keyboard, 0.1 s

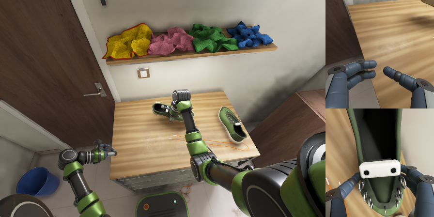R 64 754 535, -8 84 54, 22 -51 83, 81, tips 0 -49 145, 12 48 146, -12 50 146. L -312 802 300, 24 75 61, 95 -5 -31, 13, tips 0 16 129, 12 -15 131, -12 -15 131. Base. Camera 1787, 0 80 60, 100 0 0

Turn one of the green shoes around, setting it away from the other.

R> a15 s3 k5 e7 j2 x15
